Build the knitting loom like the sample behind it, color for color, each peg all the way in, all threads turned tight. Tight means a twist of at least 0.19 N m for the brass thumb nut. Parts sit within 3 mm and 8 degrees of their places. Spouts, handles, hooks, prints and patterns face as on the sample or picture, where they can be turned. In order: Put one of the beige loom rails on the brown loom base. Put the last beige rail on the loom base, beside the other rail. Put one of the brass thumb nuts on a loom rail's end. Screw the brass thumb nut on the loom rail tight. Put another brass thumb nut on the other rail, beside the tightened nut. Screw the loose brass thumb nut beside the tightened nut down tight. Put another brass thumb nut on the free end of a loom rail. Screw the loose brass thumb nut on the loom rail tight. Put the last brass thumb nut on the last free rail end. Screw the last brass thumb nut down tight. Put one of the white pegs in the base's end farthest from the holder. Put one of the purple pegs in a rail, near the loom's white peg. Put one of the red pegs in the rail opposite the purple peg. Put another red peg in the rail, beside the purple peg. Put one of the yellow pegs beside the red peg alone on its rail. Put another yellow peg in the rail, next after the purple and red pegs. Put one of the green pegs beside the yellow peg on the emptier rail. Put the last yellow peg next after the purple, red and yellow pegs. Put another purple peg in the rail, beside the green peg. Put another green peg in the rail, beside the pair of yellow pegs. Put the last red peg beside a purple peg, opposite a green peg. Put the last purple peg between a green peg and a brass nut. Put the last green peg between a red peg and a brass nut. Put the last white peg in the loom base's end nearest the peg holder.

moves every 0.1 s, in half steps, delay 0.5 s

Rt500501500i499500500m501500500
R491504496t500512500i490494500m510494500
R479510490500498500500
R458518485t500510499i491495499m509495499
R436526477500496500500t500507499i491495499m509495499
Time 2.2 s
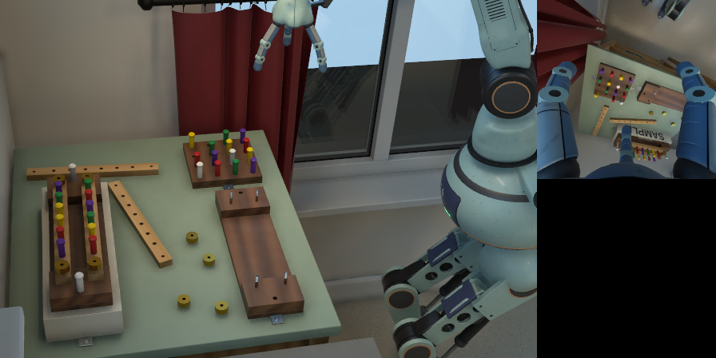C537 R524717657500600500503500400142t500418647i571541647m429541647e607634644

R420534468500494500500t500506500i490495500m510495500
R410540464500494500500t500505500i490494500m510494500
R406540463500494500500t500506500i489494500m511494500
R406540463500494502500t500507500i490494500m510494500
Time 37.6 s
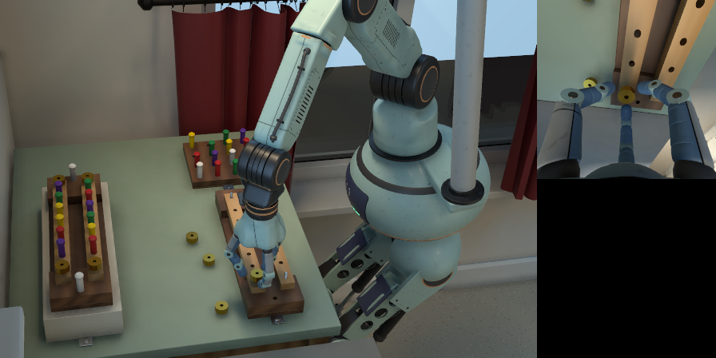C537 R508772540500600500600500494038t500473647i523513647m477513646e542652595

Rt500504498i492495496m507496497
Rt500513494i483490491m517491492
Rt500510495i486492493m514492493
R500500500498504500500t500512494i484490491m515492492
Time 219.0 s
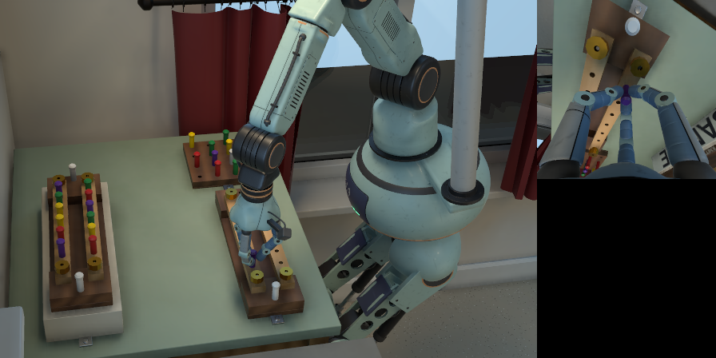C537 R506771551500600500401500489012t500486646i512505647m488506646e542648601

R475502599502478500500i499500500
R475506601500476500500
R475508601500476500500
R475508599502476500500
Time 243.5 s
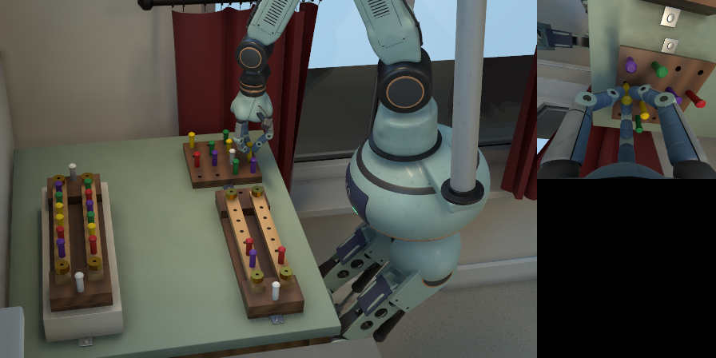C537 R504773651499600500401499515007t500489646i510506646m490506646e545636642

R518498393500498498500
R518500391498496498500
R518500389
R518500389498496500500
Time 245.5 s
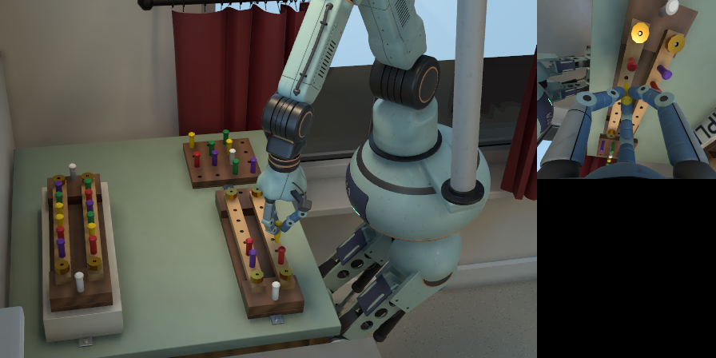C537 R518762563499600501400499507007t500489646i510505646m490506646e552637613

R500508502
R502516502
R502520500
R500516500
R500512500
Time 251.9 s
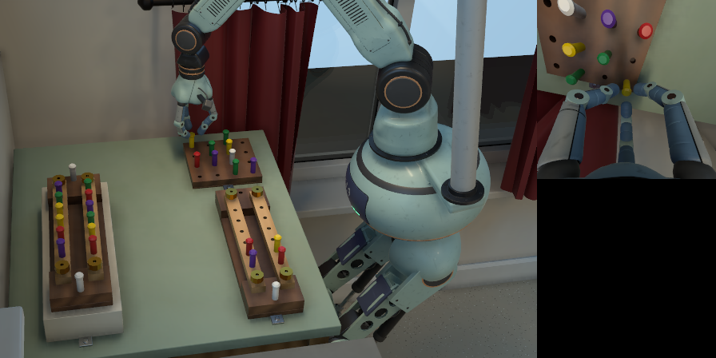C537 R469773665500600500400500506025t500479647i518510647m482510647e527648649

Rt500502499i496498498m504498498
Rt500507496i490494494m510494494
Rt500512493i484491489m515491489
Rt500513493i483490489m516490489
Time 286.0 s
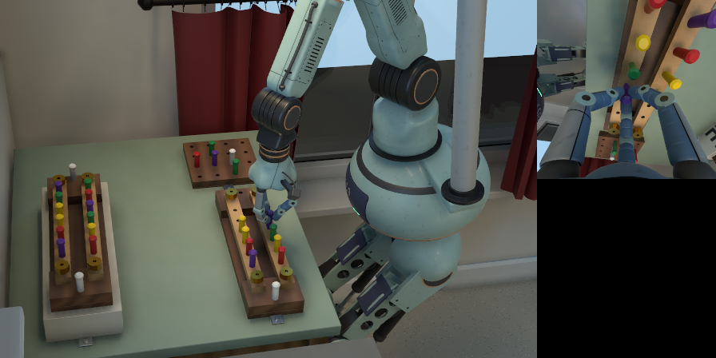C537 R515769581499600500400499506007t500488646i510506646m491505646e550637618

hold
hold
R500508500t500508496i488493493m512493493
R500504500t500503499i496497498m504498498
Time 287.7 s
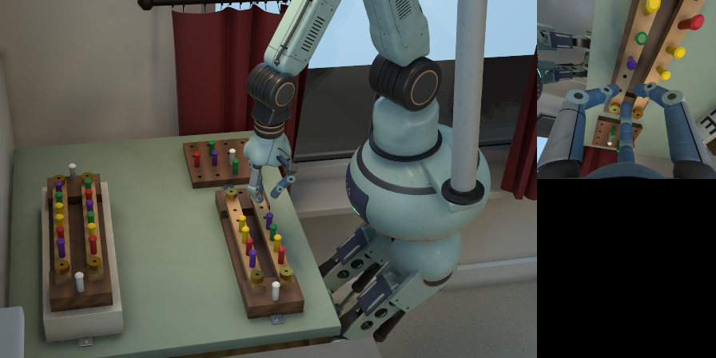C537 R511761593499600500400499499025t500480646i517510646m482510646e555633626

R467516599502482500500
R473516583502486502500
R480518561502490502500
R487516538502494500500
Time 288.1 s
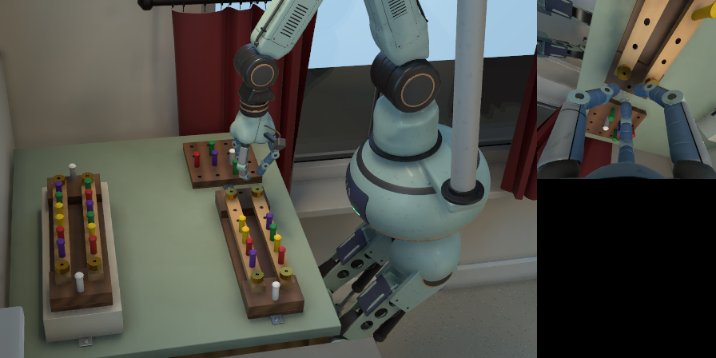C537 R504764615500600499401500485025t500480647i517510646m482510646e554633632

R493514522502496500500
R496512510
R500508504
R500504500
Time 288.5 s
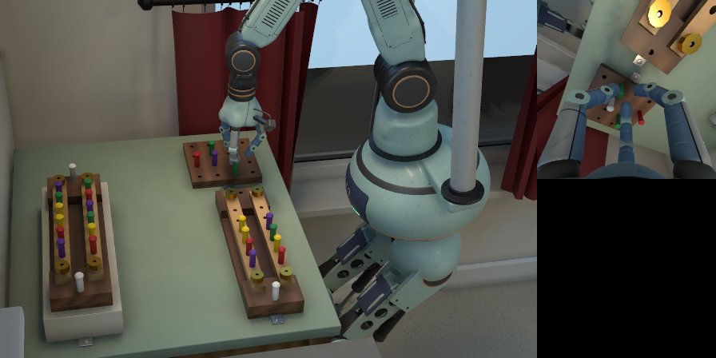C537 R498767635500600499403499474025t500480647i517510646m482510646e549634637

hold
hold
hold
R500510500
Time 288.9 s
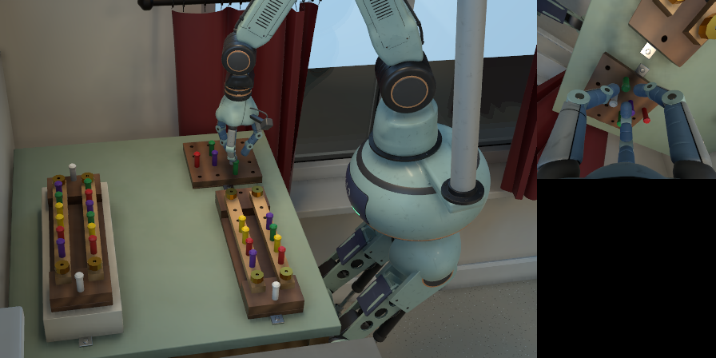C537 R496770639500600500404500471025t500480647i517510646m482510646e545636638

R502520500
R502524500
R500526500t500506500i497498501m504499501
R500522500
R500518500t500506500i496497500m504498500
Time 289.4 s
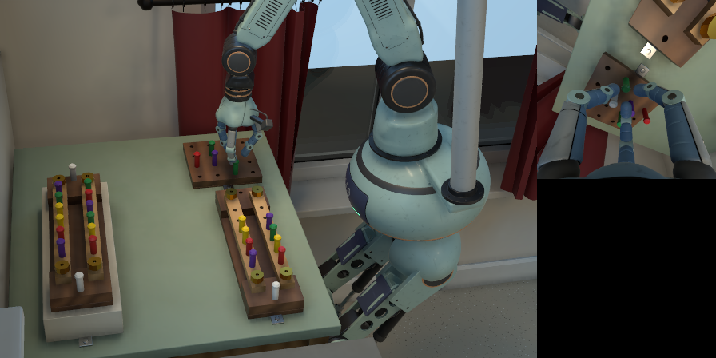C537 R496770639500600500404499471025t500480647i517510646m482510646e545636638

Rt500506500i495497500m505497500
Rt500506500i495497500m505497500
Rt500506500i495497500m505497500
Rt500502499i498498499m502498499
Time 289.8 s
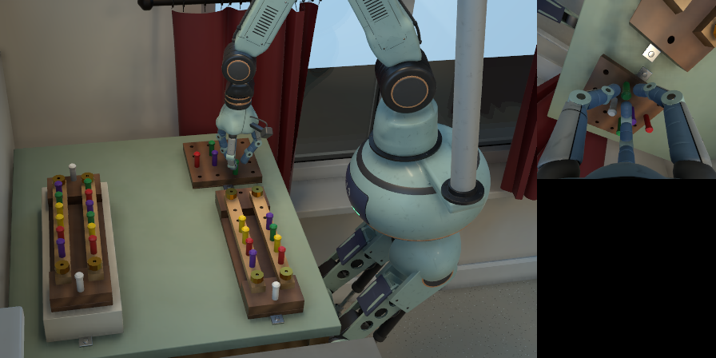C537 R496776639500600500404500472021t500483647i516510647m483510647e541638638

Rt500506496i492495495m508495495
Rt500511493i486492490m514492490
Rt500514492i483490489m517490489
Rt500513493m517491490
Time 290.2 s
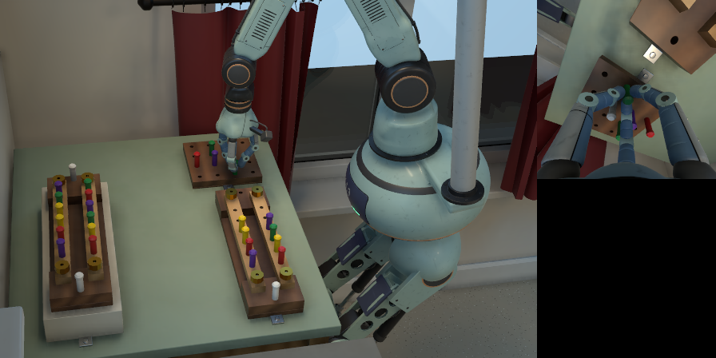C537 R496778639500600500404500471010t500489647i512507648m488507648e539639638

R500498500i484491490
R500486500
R500472498
R500452490500502500500
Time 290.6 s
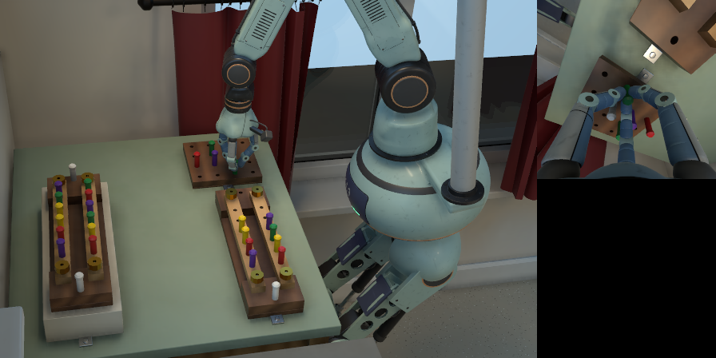C537 R496778639500600500404500471007t500491646i510506646m489506646e539639638

R501438474500506500500
R504444444500510500500
R505462416500516500500
R503478402500518498500
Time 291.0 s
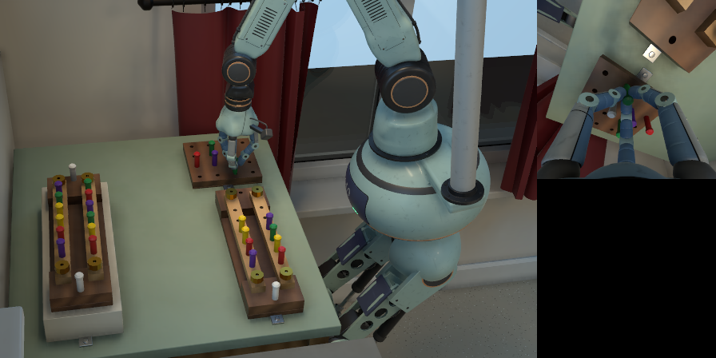C537 R496776639500600500404500471007t500491646i510506646m489506646e540639638

R505484396500520498500
R505488396498520500500
R507490396498520500500
R507490398498520500500
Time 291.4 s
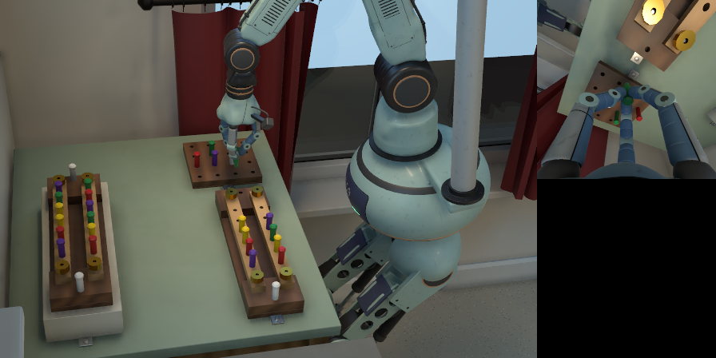C537 R497764630499600500403499477007t500491646i510506646m489506646e550634637

R505492406498518500500
R503500424498514500500
R502506444498510500500
R501510468498506500500
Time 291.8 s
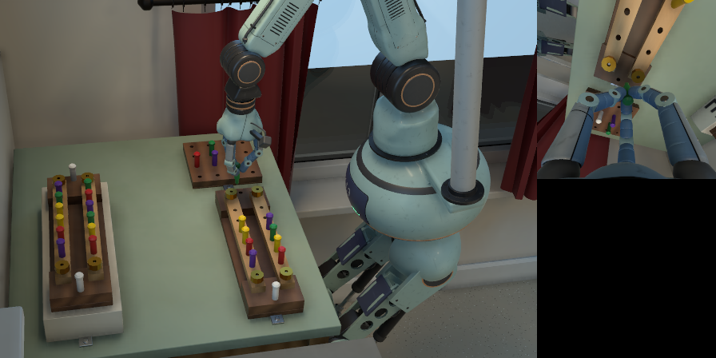C537 R498761611499600501401500490007t500491646i510506646m489506646e552634631

R501512484
R500510494
R500508498
hold
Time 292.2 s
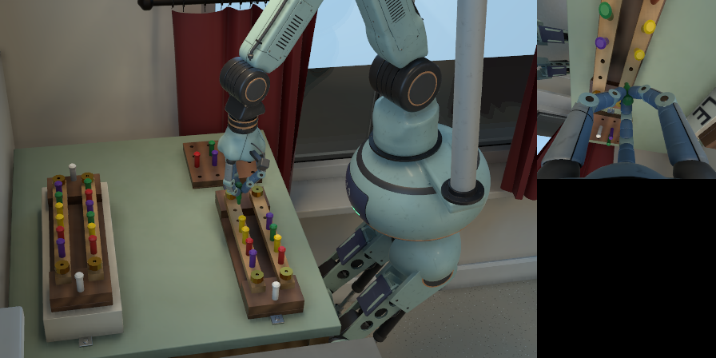C537 R499759590499600501400499504007t500491646i510506646m489506646e550635625

hold
hold
R500510500
R500518500
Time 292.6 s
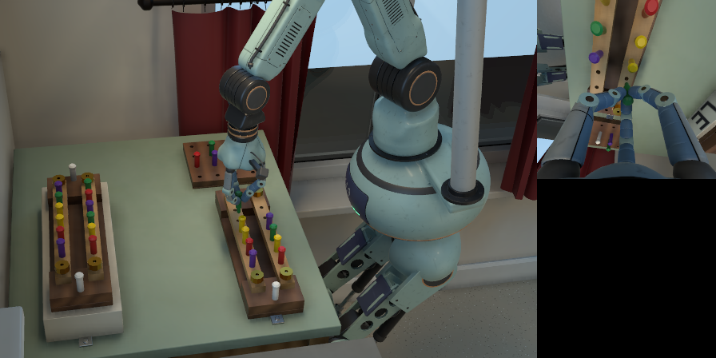C537 R499761586499600500400499506007t500491646i510506646m489506646e548637622

R500520500
R500518500
R502514500
R500510500
R500506500
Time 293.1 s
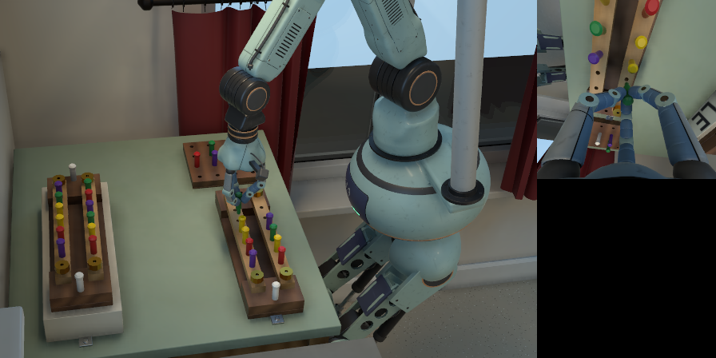C537 R499763586499600500400499506007t500491646i510506646m489506646e547637622

hold
hold
R500502500
R500506500m517492489
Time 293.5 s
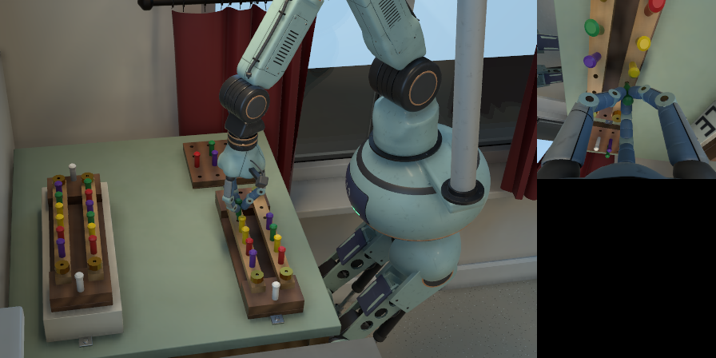C537 R499767586499600500400499506007t500491646i510506646m489506646e545639620

R500510500
R500512500
R500512500
R500514500
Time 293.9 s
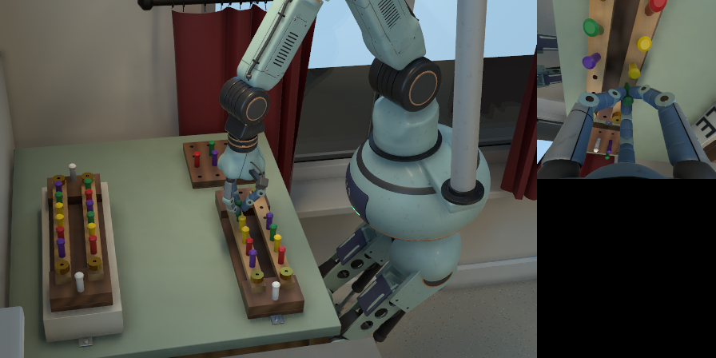C537 R499767586499600500400499506007t500491646i510506646m489506646e544639620

R500516500
R500516500
R500516502
R500516502
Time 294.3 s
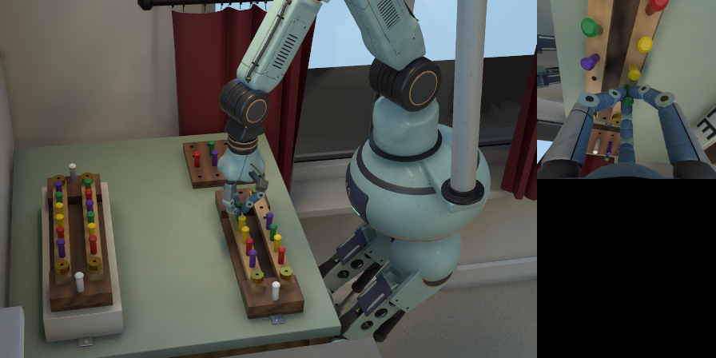C537 R499768586499600500400499506006t500491646i510506646m489506646e544640619

R500514500
hold
Rm516492491
hold
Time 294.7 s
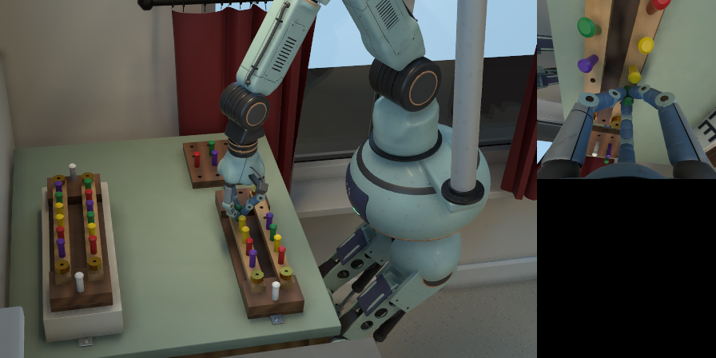C537 R499770586499600500400499506006t500491646i510506646m489506646e543640619

hold
R500508500t500506497i492495496m509496496
R500504500t500499500i499500500m501500500
R500504500t500498500i502501500m498501500
R500500500t500496500i503502500m497502500
R500488500t500490500i507504500m493504500
R498472502500502500500i507504500m493504500
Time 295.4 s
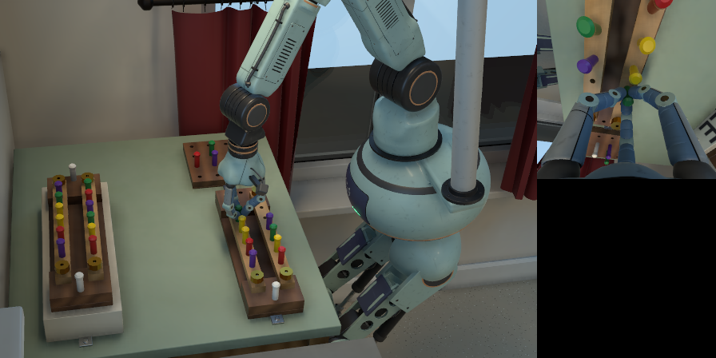C537 R499771586499600500400499506006t500491646i510506646m489506646e542641618

R492458514500504500500i504502500m497502500
R485450533500506500500
R474468559500510498500
R465490581500514498500
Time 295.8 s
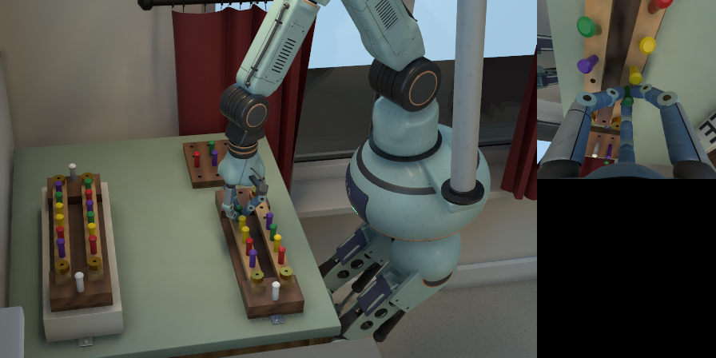C537 R499771586499600500400499506013t500488646i513508646m487508646e542641619

R459506591500516500500
R459510591502516500500
R461512593502516500500
R459512593502516502500
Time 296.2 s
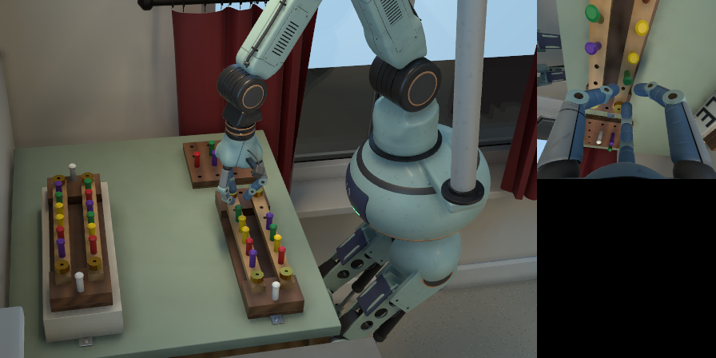C537 R498763590499600500400499508026t500480646i518510646m482511646e547637623

R459514593502516502500
R461514593500516500500
R461512589500516500500
R465512581502514500500
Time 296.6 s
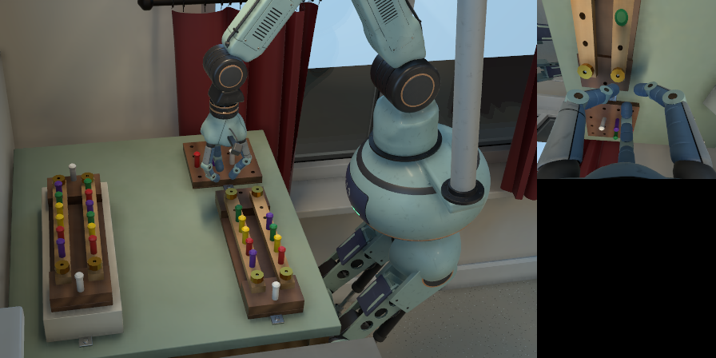C537 R489762608500600499402500519026t500479646i518510646m482511646e545637629

R472514565502510500500
R480516547502508500500
R489514528502506502500
R494512514
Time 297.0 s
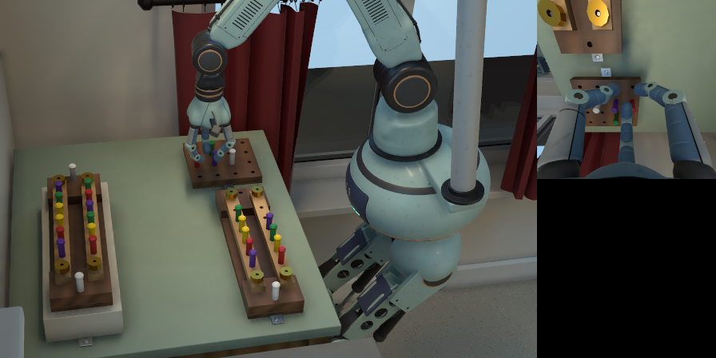C537 R480765631500600499405501533026t500479646i518510646m482511646e539639635

R498508506
R498506502
hold
hold
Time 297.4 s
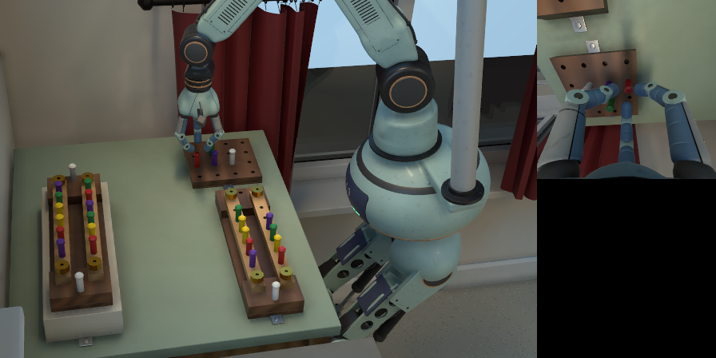C537 R474768644501600499408501540026t500479646i518510646m482511646e533643640

hold
R500510498
R500520498
R500526498
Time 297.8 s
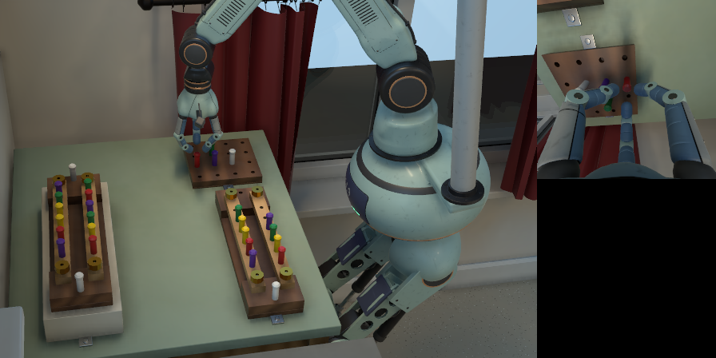C537 R474770645500600500408500540026t500479646i518510646m482511646e532644641

R500524498t500504500i496498500m503498500
R500522498
R500518500t500504500i496498500
Rt500504500i496498500m503498500
R500504500t500504500i496498500
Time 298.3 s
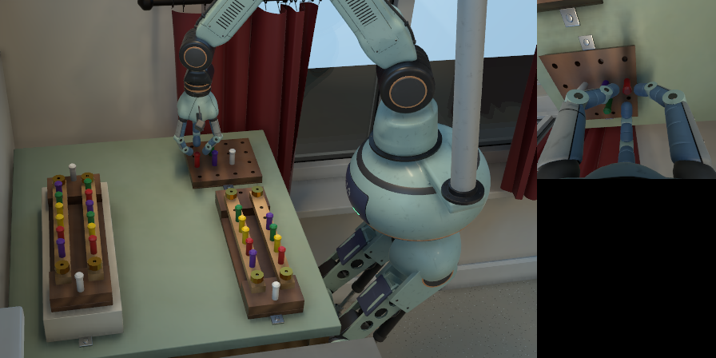C537 R474772645500600500408500540026t500479646i518510646m482511646e531645641

Rt500504500i496498500m503498500
R500500500t500504500i496497500m503498500
Rt500504500i496497500m503498500
Rt500502499i497498498m502499499
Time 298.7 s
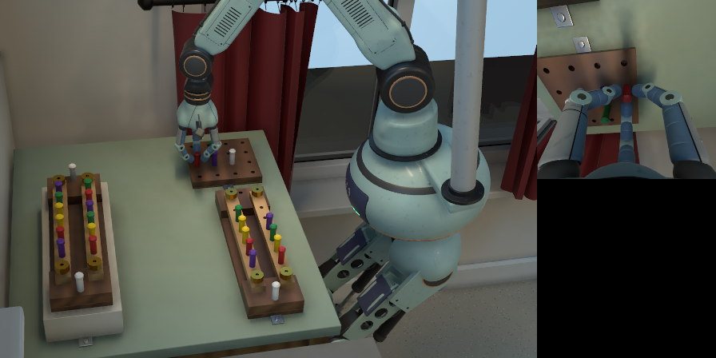C537 R474777644500600500408500540018t500483646i515509646m485509646e528647640

Rt500506496i491495494m508495495
Rt500511493i486492490m514492491
R500498500t500512493i485491490m515491490
R500486500t500511494m515492491
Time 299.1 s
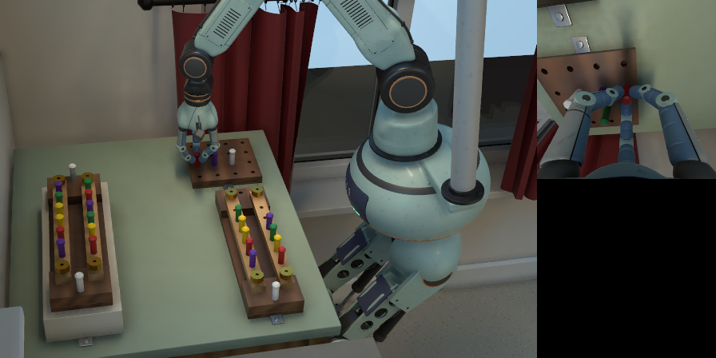C537 R474777644500600500408500540011t500487646i511507647m487508646e527647640

R502470498
R510454486500498500500i486492491m514492492
R521444469500494500500
R538454445500490500500
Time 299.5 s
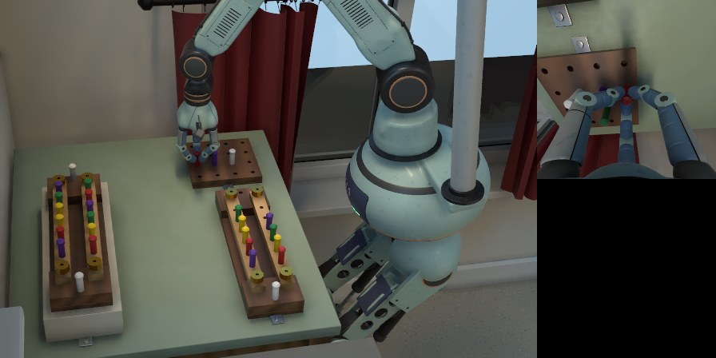C537 R474777645500600500408500540007t500489646i509506646m489506646e527647640

R554472426500488498500
R559484416500486498500
R561488414500484500500
R561490414498484500500
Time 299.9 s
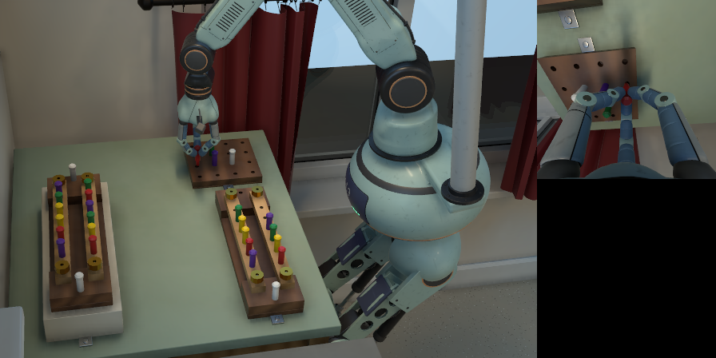C537 R474772643500600500408500539007t500490645i509505646m489506645e532644640

R561490414498484498500
R559490416498484498500
R559492416498486498500
R559492416498486498500
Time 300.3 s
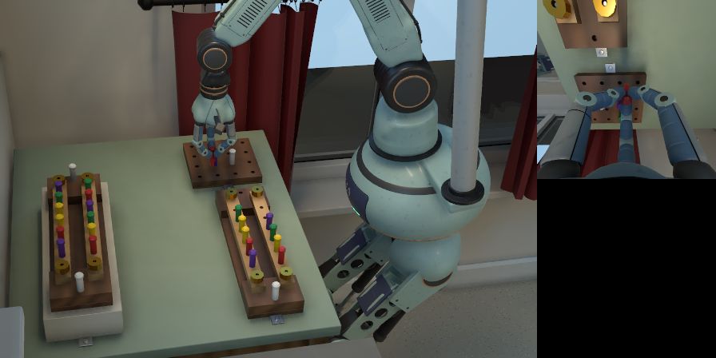C537 R483765631500600500406500533007t500490645i509505646m489506645e542637635

R555492420500486498500
R544496437500488500500
R534500453498490500500
R523502469
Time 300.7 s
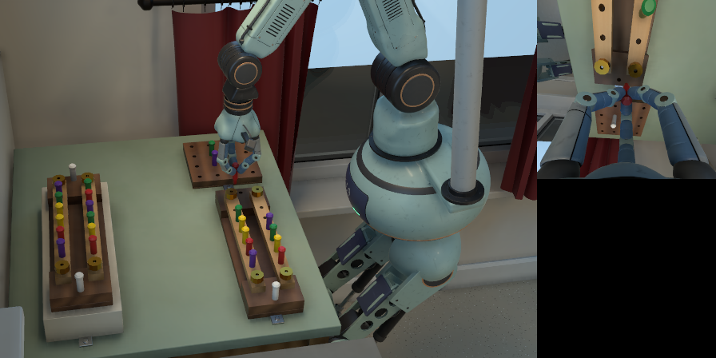C537 R496762613500600500402499521007t500490645i509505646m489506645e551634631

R511504482498498498500
R506506490
R502506496
hold
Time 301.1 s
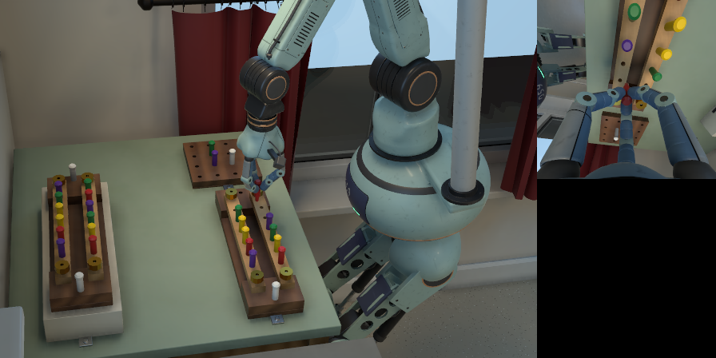C537 R509761594499600501400499510007t500490645i509505646m489506645e555633627

hold
hold
R500510500
R500518500
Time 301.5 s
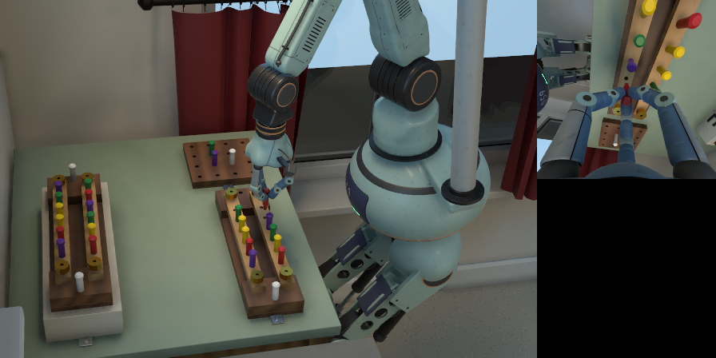C537 R513761589500600500400500507007t500490645i509505646m489506645e555633626

R500520500
R500518500
R500514500
R500510500
